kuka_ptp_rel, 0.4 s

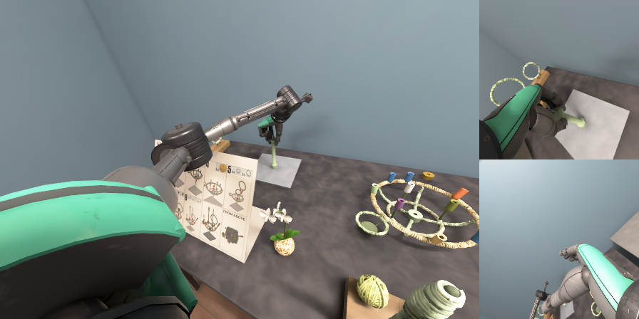R joints 35 63 19 121 -73 51 -99, 471 -223 535, 12 99 4, 99 -12 -5, 96, tips 15 -12 123, 21 106 124, 4 106 125, -13 107 122, -28 104 102. L joints 89 50 -72 67 42 -94 90, 634 470 155, 0 0 -100, -21 -98 0, 13, tips 15 -32 124, 24 -59 126, 6 -60 126, -10 -41 66, -21 -39 60. Torso joints 181. Base. Head 48 28. Camera 151 68 522, 48 66 -57, 73 -67 -15

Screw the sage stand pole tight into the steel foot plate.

R: PTP_REL {A1 -0.08, A2 -0.02, A3 0.15, A4 0.09, A5 -0.01, A6 0.04, A7 0.06}
L: PTP_REL {A1 -0.82, A2 2.89, A3 0.37, A4 3.82, A5 0.68, A6 3.55, A7 -4.96}
L: GRIP(0.0)
L: SET_thumb({thumb_x 2.4, thumb_y -12.4, thumb_z -3.7})
L: SET_index({index_x -1.1, index_y 5.3, index_z -2.0})
L: SET_middle({middle_x 0.1, middle_y 4.7, middle_z -2.3})
L: SET_ring({ring_x 0.1, ring_y -0.2, ring_z -3.4})
L: SET_little({little_x 0.7, little_y -0.4, little_z -3.9})
